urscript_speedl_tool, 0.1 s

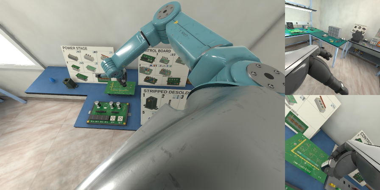R -130 484 433, 5 100 -4, 14 4 99, 22, tips 15 27 124, 21 65 125, 4 65 125. L -478 265 1, -60 64 47, 62 0 79, 96, tips 15 12 123, 21 -106 124, 4 -106 125. Base. Head -44 56. Camera 1449, 0 83 56, 100 0 0

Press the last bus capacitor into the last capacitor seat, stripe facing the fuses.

speedl(in_tool([0.151, -0.036, -0.011, 0.02, -0.05, -1.15]), a=5) # right
rq_move(236) # right
set_thumb([0.000, 0.000, 0.000]) # right
set_index([0.000, 0.000, 0.000]) # right
set_middle([0.000, 0.000, 0.000]) # right
speedl(in_tool([0.000, 0.000, 0.000, 0.00, 0.00, 0.00]), a=5) # left
rq_move(0) # left
set_thumb([0.000, 0.000, 0.000]) # left
set_index([0.000, 0.000, 0.000]) # left
set_middle([0.000, 0.000, 0.000]) # left
set_base([0.000, 0.000, 0.00])
set_head([0.00, 0.00])
